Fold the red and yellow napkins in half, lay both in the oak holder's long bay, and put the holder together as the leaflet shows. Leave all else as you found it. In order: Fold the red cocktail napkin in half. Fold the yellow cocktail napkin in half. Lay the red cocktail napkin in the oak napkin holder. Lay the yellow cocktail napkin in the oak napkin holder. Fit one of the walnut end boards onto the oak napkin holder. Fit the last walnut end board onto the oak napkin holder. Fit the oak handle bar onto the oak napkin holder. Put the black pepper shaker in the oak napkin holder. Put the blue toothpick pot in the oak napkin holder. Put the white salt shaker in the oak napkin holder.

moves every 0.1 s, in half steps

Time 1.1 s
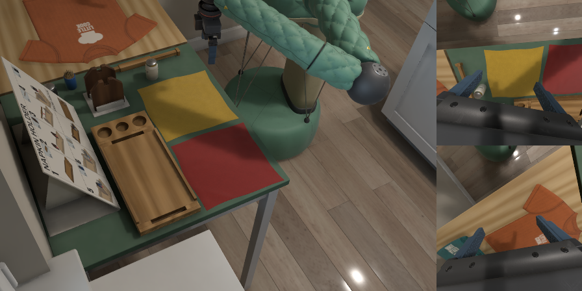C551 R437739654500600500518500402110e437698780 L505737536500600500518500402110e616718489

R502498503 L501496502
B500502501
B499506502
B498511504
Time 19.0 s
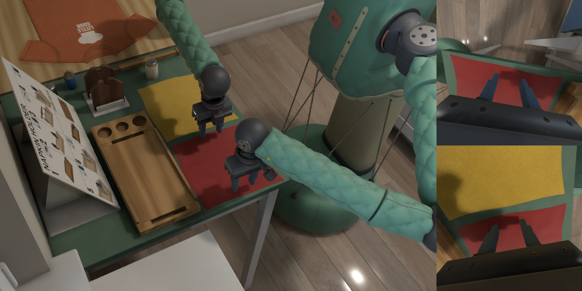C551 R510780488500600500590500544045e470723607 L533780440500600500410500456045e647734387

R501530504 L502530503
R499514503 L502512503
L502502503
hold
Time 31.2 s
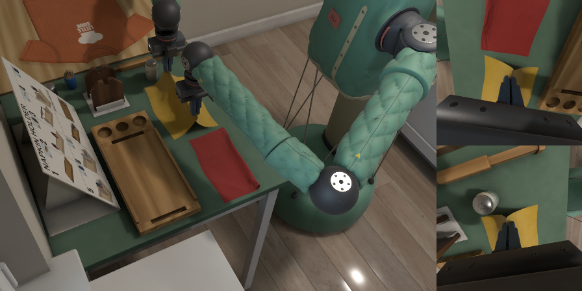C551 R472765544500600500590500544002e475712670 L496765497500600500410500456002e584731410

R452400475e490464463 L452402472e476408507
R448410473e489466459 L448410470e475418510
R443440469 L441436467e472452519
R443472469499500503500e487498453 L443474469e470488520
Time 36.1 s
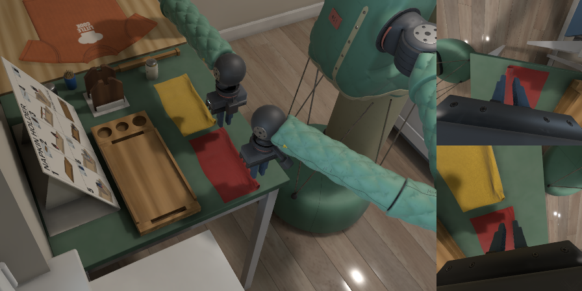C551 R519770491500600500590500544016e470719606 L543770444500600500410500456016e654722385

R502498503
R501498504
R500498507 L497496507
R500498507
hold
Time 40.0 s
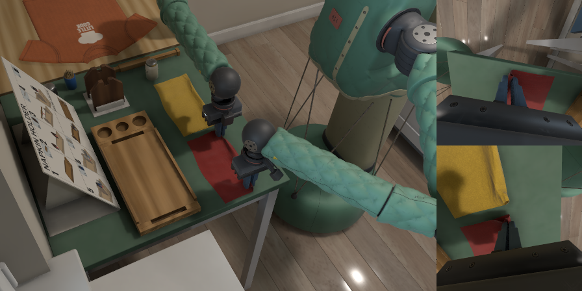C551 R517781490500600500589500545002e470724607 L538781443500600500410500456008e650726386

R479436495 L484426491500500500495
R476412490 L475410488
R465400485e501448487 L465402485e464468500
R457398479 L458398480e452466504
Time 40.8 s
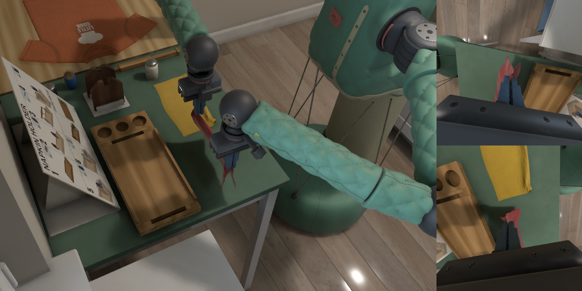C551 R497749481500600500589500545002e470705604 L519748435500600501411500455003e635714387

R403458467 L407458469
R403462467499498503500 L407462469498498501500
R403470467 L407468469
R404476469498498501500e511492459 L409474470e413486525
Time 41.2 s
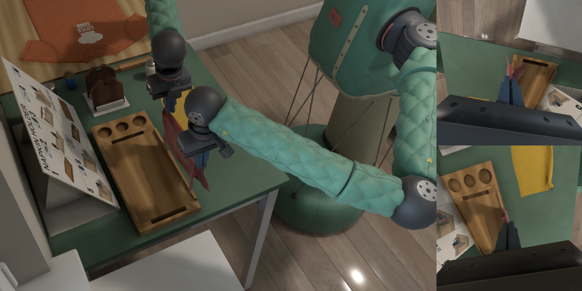C551 R477741474500600500589500546002e471702600 L500741428500600501411500454003e618711391

R403484467e512494458 L407482469e414486530
R404490469 L409488470498498501500e414492534
R404496469499498503500 L409496470e412500538
R404504469 L409504470e410500542
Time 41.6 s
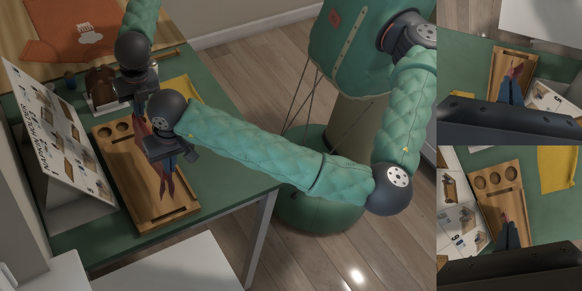C551 R457739467501600500589500546002e473700592 L481739422500600501411501454003e603708397

R405512468 L409510470
R412512470 L416510472497498502500
R437526482498500504500 L440524483
R465540495497500507500 L469540494495500506500
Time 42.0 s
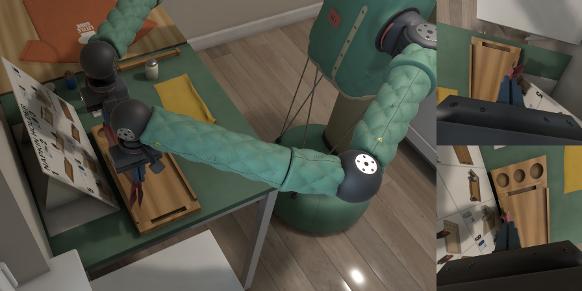C551 R441742461500600500588500547002e476701583 L465742416500600501412500453003e589708405

R508556512493498514500 L510554510491500516500
R539562525490500521500 L541562525489500522500e554542468
R560560534486500526500e479536565 L561560533486500526500
R564552537485500527500e482530566 L564554537486500526500
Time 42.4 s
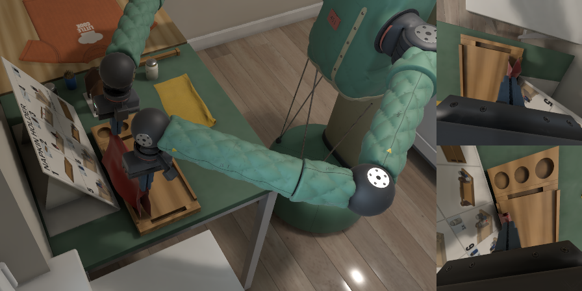C551 R445755465486599493587515547002e472707594 L469755419487599493413485454003e601715399

R560550534485500527500 L560550534486500526500
R553552532485500525500 L556552532486500526500
R548556528489500522500 L551558528487500523500
R540548523491500518500e495526525 L543548524489500520500e527526494
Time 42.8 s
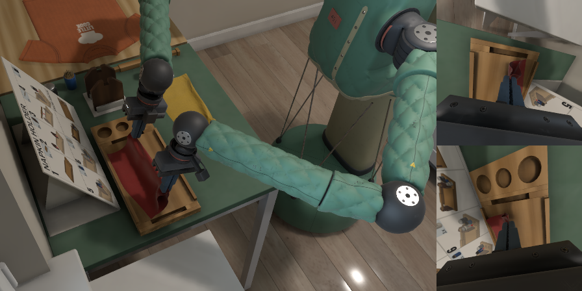C551 R456766471469593483582536544002e470712607 L480766425469594483417465456003e617721392

R533544521493500514500e498524516 L533542521493500514500e533532492
R526534516494500509500e498522508 L526532516495500511500e512526499
R514518510496500505500 L517520510497500507500e512526499
R506504505 Le501514502
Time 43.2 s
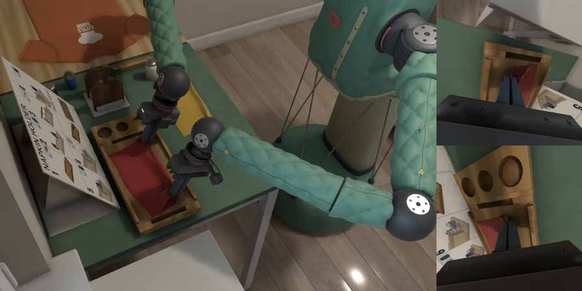C551 R461774474462590480579544542002e469714610 L486773428462590479421457458003e623725390

hold
hold
hold
R499496503
R498496501
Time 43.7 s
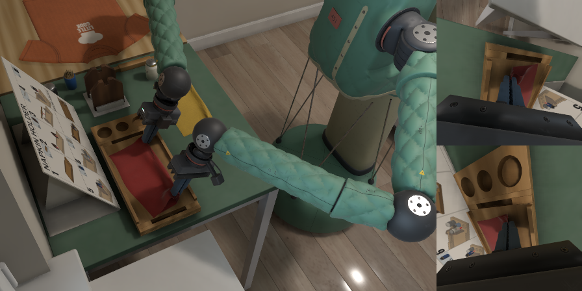C551 R461774474461590479579544542002e469714611 L486773428461590479421456458003e624726390

L500494500
R498496501
R499496503 L501496502
hold
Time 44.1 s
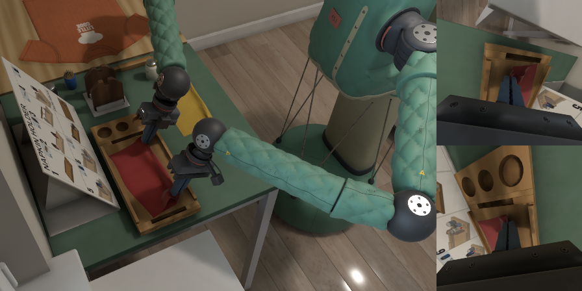C551 R461774473462590479579544542002e469714610 L486773428461590480421456458003e624725390

hold
R501496502500500500514 L501496502500500500513
hold
hold
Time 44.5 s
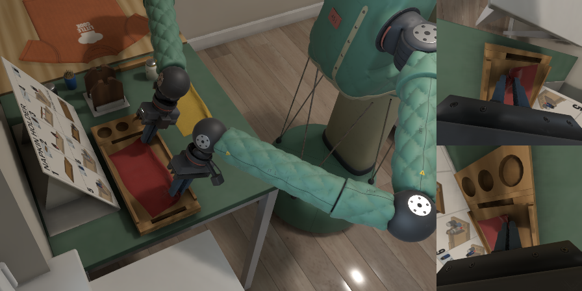C551 R461773473462590479579544542014e469714610 L486773428461590480421456457016e624725390

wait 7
R502498503
hold
hold
hold
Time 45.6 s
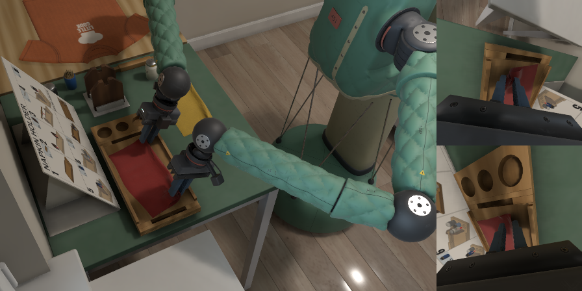C551 R461774473462590479579544542016e469714610 L486773428461590480421456457016e624725390

R517484510 L515484512
R531472520 L529472521
R536456536502500496500 L538456535502500496500
R537450550505500489500 L537450547505500489500
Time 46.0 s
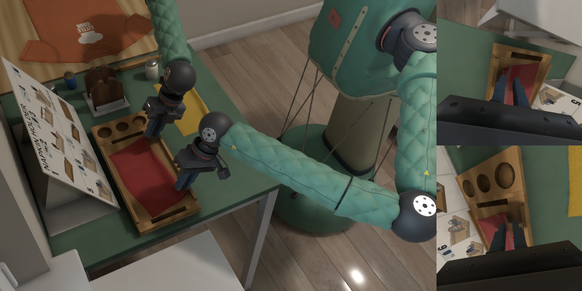C551 R466769477462590480580543543016e469712613 L491769432462590480420457457016e626724390

R533454567509502484500 L531454566508502483500
R529468585509502482500 L527466583509502482500e456484510
R526484596509502482500 L526484596509502482500e451494514
R526500606509502484500 L526498603508502483500e448504516
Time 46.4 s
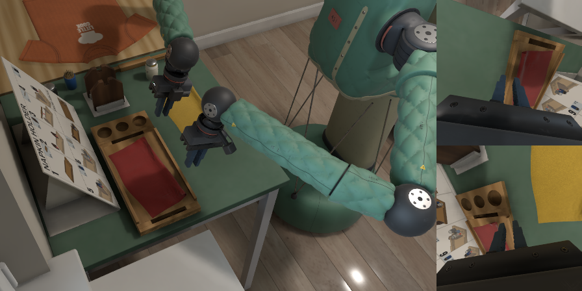C551 R472762493473595485585531544016e468710626 L497762447473595486415469456016e620720391

R528506609509502484500 L526508606509502484500e441508521
R529516611509500484500 L527514607507500486500e440510522
R528514612509500484500 L525514611509500484500
R527514615509502484500e510512590 L525512611509502484500
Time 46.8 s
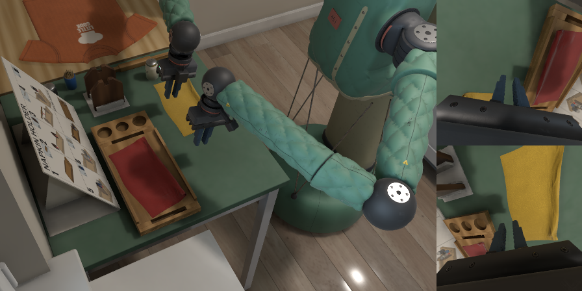C551 R478765515483598491587520545016e469712645 L502765469483598491413481455016e609721395

R527516615509502484500e514510592 L525514611509502484500
R529516613509502484500 L525514608507502486500
R529514611509502484500 L525514608507502486500
R526512603509500484500 L524512600507502486500
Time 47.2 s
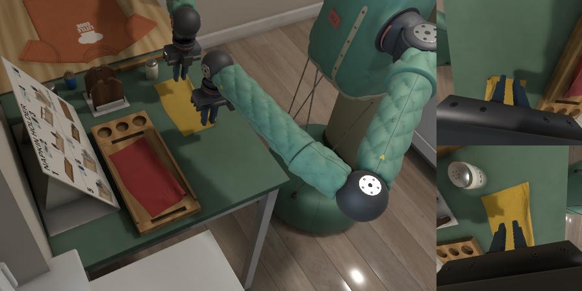C551 R484768538493600496589508544016e473713665 L507768492494600496411493456016e596724401

R521510580507500488500 L520508579507500488500
R515506555504502492500 L515506555504500492500
R510502529 L511502527
L506500508502500499500
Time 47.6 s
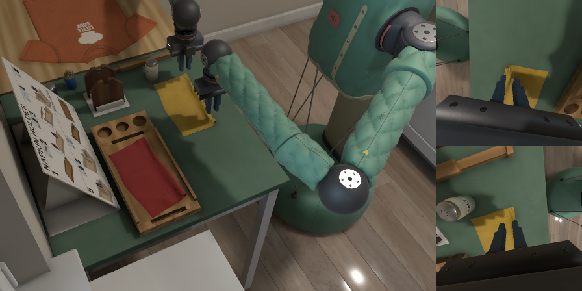C551 R487770551499600499590501544016e477715676 L510770504500600499410500456016e588727406

R503498501502500499500
hold
L502496499
hold
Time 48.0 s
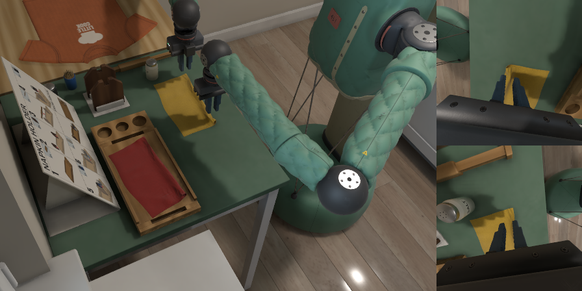C551 R487770551500600500590500544016e477715676 L510770504500600500410500456016e588727406

hold
hold
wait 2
R504498495 L503498498
L505500497
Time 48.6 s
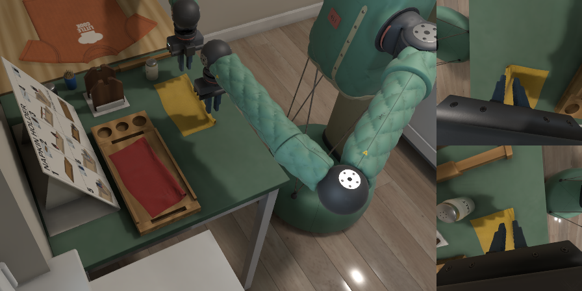C551 R487770551500600500590500544016e477715676 L510770504500600500410500456016e588727406

hold
R502496499
hold
R502498499500498500522 L503498501500500500522
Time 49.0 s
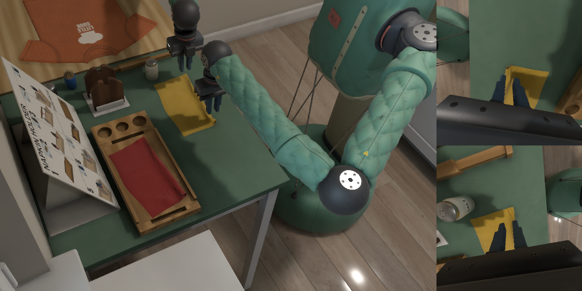C551 R487770550500600500590500544016e477715676 L511770504500600500410500456016e589727406

R506514501 L503514501
R508532502500496500500e499514491 L502532503501498502500
R508544502500496500500e499518491 L502544503501496502500
R507546500 L504546502500496500500
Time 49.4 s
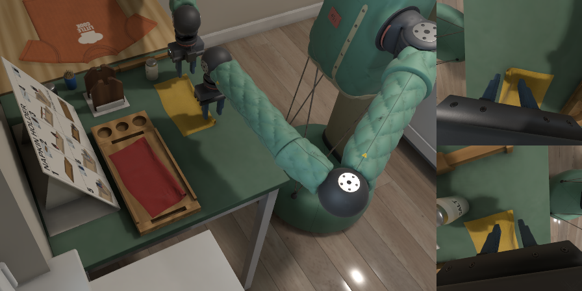C551 R488777551500600500589500546038e477716676 L511777504499600500411500454038e589730406

R506542501500498500500 L504542502
R503528501 L501528502
R498512497 L495514496
R490502492 L492504491
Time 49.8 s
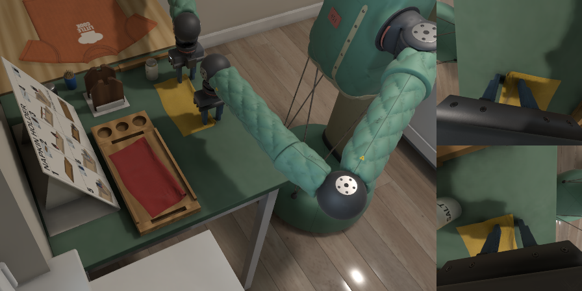C551 R488783550500600500588500547037e477720676 L510782504500600500411500454038e589733407

R486502490 L486502490
R485502488 L485502488
R490502492 L490502492
hold
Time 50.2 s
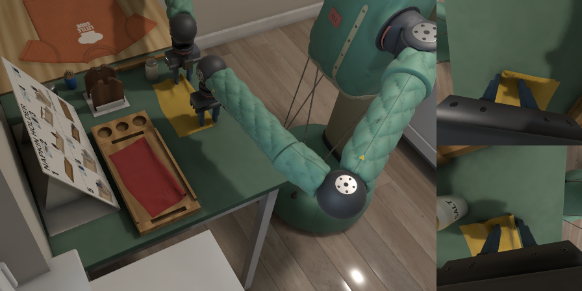C551 R485783549500600500588500547037e476720674 L507782503500600500411500454038e589733407

hold
hold
R502502499500500500463 L500500500500500500462
R502502496 L498500501
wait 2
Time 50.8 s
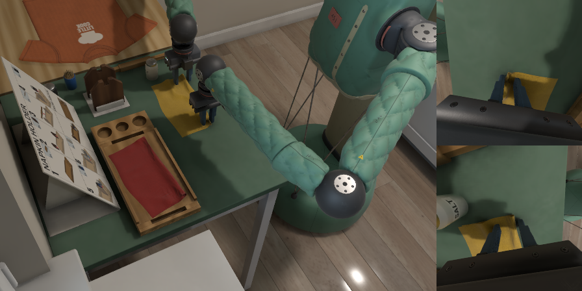C551 R485783549499600500588501547037e476720674 L507782503500600499411499454009e588733407

hold
hold
hold
hold
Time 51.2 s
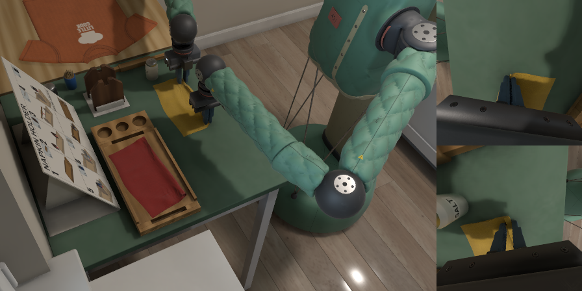C551 R485783548500600500588500547004e476720674 L507782503500600500411500454002e588733407

R500502500
hold
hold
R497480499 L499478496e497490499
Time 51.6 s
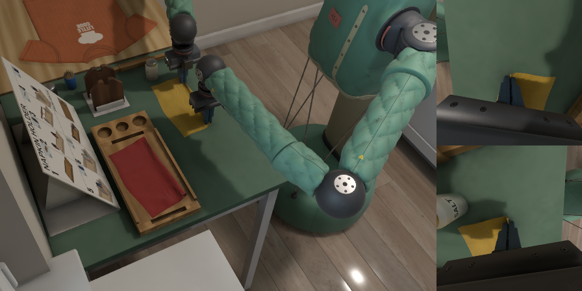C551 R485783548500600500588500547002e476720674 L507782503500600500411500454002e588733407

R492454498 L496452491e494474499
R483424492 L487424487e492462498
R475408485 L477408484e487456502
R465398478 L465398478e483452504
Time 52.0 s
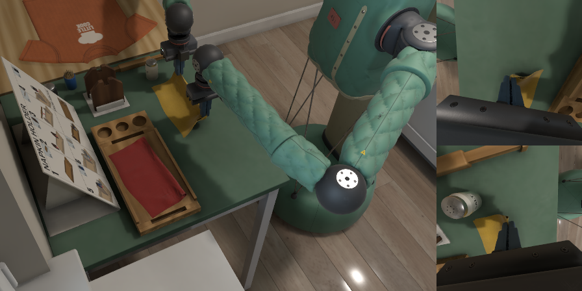C551 R481770547500600500588500547002e476714673 L504770501500600500411500454002e587726407

R460398469e489456462 L459396468e483452507
R456408453e483460446 L456408453e493460500
R454418432e479464427 L455420434e501464497
R454438415 L455440417
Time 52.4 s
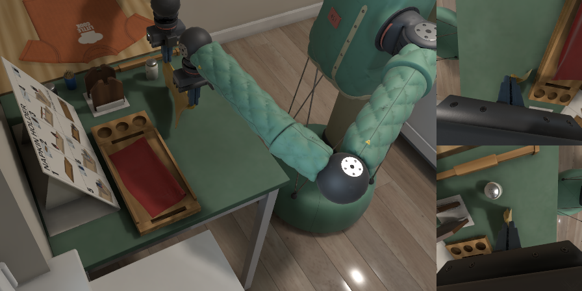C551 R472751538500600500588500547002e473705663 L494751491500600500411500454002e586716407

R456452404 L458454406
R456462399 L459460400
R457464401e486488391 L460464402
R457468401e491486390 L460470402
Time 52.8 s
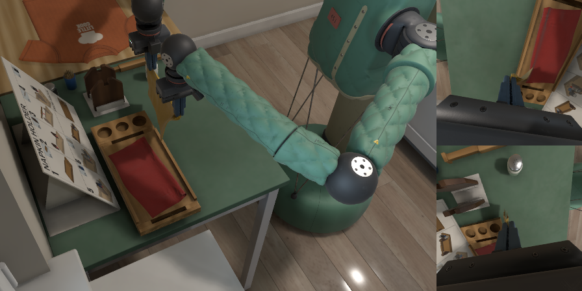C551 R462743518501600500588499547002e469701643 L485743472500600500411500454002e589712405

R457472401e495488390 L461474403500498500500
R458480403e498496387 L462478405
R458486403e503496387 L461484403
R459492404 L460492406
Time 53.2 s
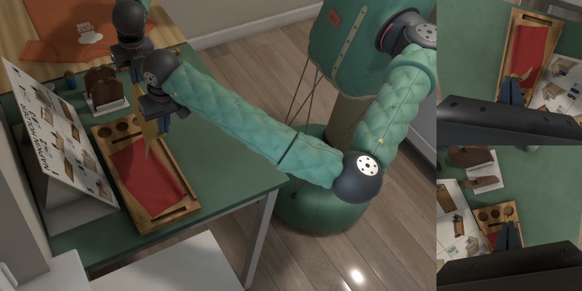C551 R453739497501600500588499547002e469698622 L476739451501600501412501453002e591709404

R458496406 L461498408
R458500406499498503500 L461500408
R458504410 L461502410e480494513
R459506407 L460504409
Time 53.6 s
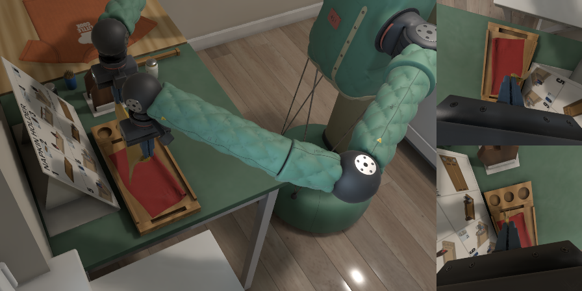C551 R444739477500600501588499548002e471698600 L468739432501600501412501453002e589708405

R460508413 L463506414
R471522425 L473518429497500502500
R487534449496500505500 L488530450496498505500
R513550484492500513500e502530492 L516546484492500513500
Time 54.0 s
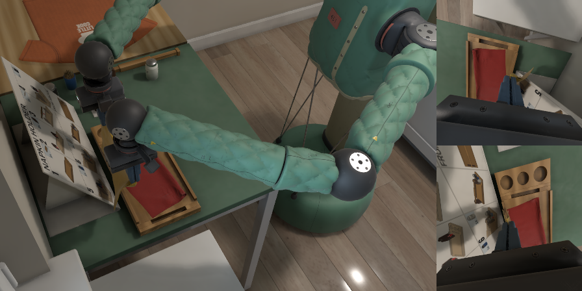C551 R437744461499600500588501548002e476700583 L462744416499600500412499453002e588709406

R538558517489500520500e485530542 L540556516489500520500
R558558536485500525500 L558556536485500525500
R566556540485500527500 L566554540485500527500e582542461
R562554535485500527500 L562554535486500529500e583538465
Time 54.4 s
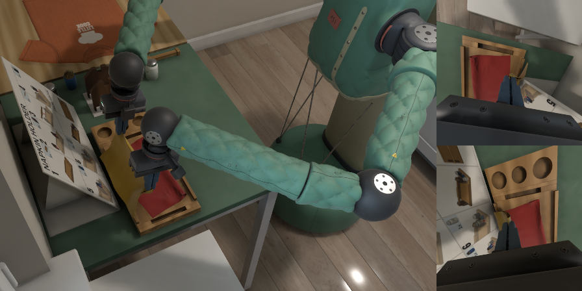C551 R448756466482598491586520547002e472703597 L472756420483598490414480454002e604717397

R557556531486500526500 L557556531487500528500e571536473
R550556527487500523500 L549556530489500522500e561538480
R542552527489500520500 L542550527489500520500
R533542524490500514500 L533542524493500514500
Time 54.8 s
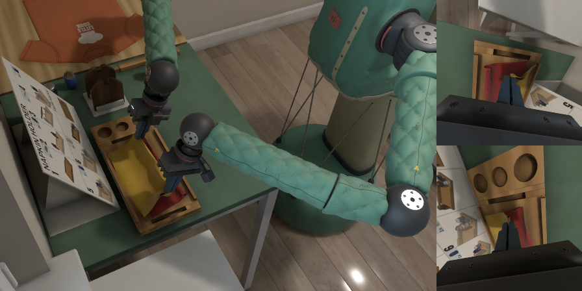C551 R458768471466592482581539544002e469708607 L483767426466592482419461456002e619723391

R524534518494500509500 L526534516495500511500
R516520509 L514518510
R508506504499500503500 L507506503
hold
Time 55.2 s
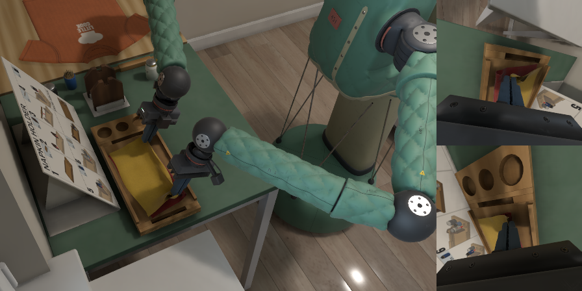C551 R462773473462590480579543543002e469710610 L486772428462590480421457457002e624726390

hold
hold
L501496504498500501500
R499496506
R497496507
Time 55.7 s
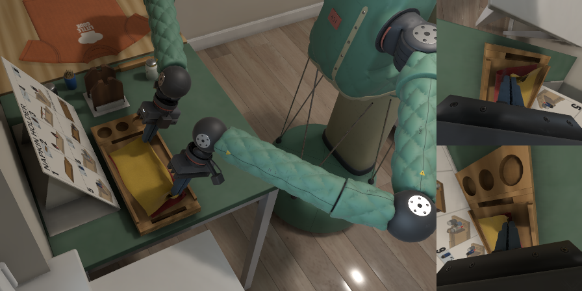C551 R461773473461590480579544543002e469710610 L486772428461590479421456457002e624726390

hold
hold
hold
R502498503500500500514 L501496502500500500514
hold
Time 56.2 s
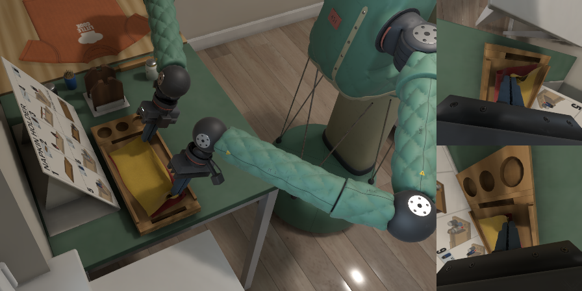C551 R461773474462590480579544543002e469710610 L486772428461590480421456457002e624726390

hold
R499496503
hold
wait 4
L499496506
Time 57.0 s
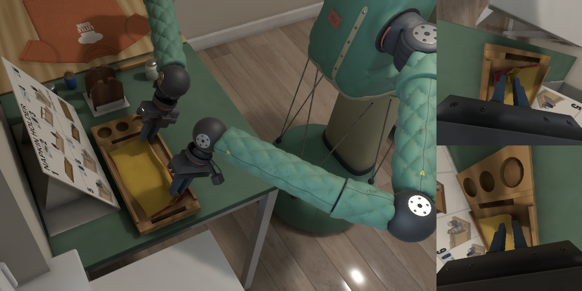C551 R461773474462590480579544543016e469710610 L486772428461590480421456457016e624726390

hold
hold
hold
hold
R517484510 L517482510
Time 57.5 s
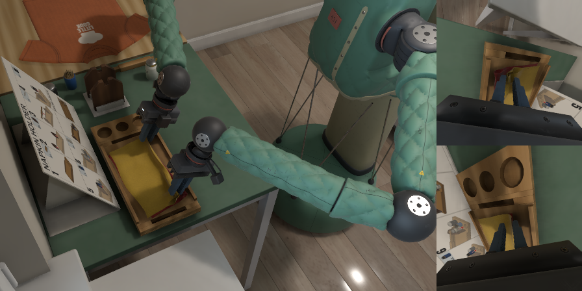C551 R461773474462590480579543543016e469710610 L486772428461590480421456457016e623726391

R530468519 L531468517
R533442521e500474507 L538444520
R525430519499502498500 L543430517502500496500
R501444523496514493500 L564430505507500488500e526468492
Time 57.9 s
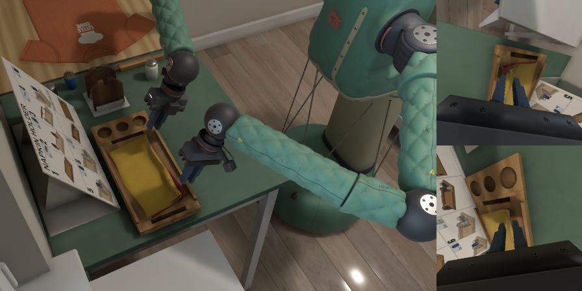C551 R467761477462590479580543541016e469705613 L494761431463591480420458457016e628722389

R479472529493528486500 L588440498511500480500
R466486535493536483500 L606450493513500477500
R466486535493536483500 L612454494514500474500
R468484534493536483500 L614454493514500474500
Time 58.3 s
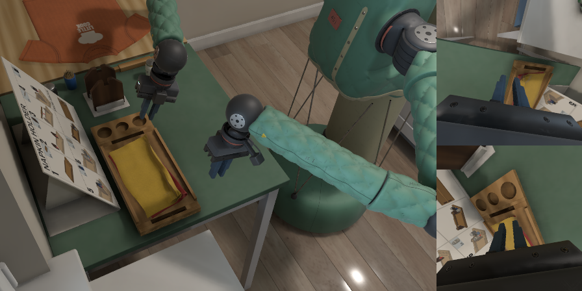C551 R460758484468593483592535518016e468705619 L516751430478597489415475454016e640716386

R464482536492538484500 L616450493514500474500e560478493
R466480535493536486500 L612454494514500474500e559480494
R468478534494536485500 L606456493513500477500e555486496
R468478534495536486500e500502500 L586464495511500480500e542490498
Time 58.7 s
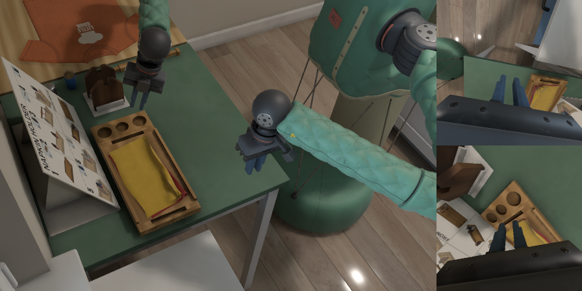C551 R453754491475596486597524491016e468706624 L538742428494600497412493453016e655712385

R466480535497538485500e500506510 L563474496509500484500
R466480535497536485500e500506510 L532486500
R464476536497538485500e500498507
R467480537498538487500e500504507 L502498503
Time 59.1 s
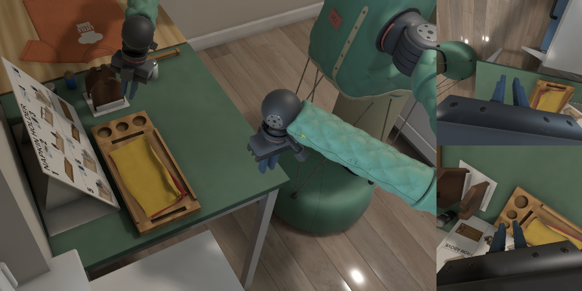C551 R446751498482598491593514465016e468706629 L544740427499600500412499453016e660710385

R468478534498538487500e499506503
R469476533499538488500e500502500 Le487504499
R469480536499538488500e500500500
R466480535501538487500
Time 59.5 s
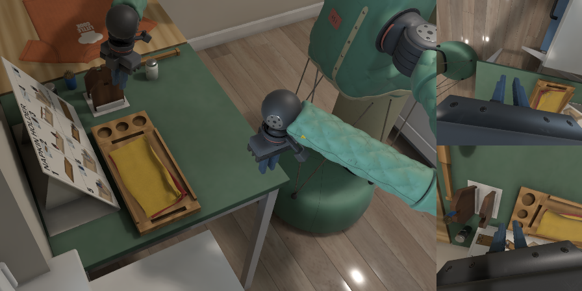C551 R439747504488599494581506441016e468705632 L544740427499600500412499453016e660711385

R464480536501538487500
R468486534502538489500
R469490536503538491500 L502498503
R468494534503538491500
